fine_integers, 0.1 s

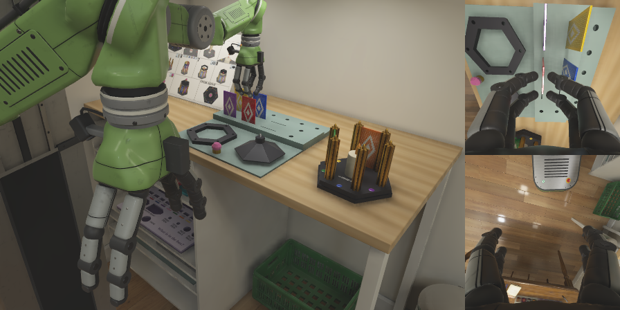R 362 -140 225, 0 0 -100, 0 100 0, 126, tips 18 -74 147, 18 74 147, -18 74 147, -18 -74 147. L 113 672 136, 0 1 -100, 24 97 1, 14, tips 18 15 146, 18 -15 147, -18 -14 147, -18 15 147. Base. Camera 586 -384 501, -40 79 -46, 89 45 1
36184,-13984,22535,0,-31401,15,12610,1842,-7382,14668,1842,7364,14674,-1842,7364,14674,-1842,-7364,14674,11347,67224,13576,3876,31169,93,1394,1840,1511,14641,1842,-1483,14651,-1842,-1433,14657,-1842,1475,14661,0,0,0

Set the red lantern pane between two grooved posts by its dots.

36185,-13964,22543,0,-31408,1,12610,1842,-7381,14669,1842,7362,14675,-1842,7362,14675,-1842,-7362,14675,11307,67282,13085,3741,31189,75,1382,1840,1519,14640,1842,-1507,14657,-1842,-1413,14667,-1842,1447,14689,-4,0,-3
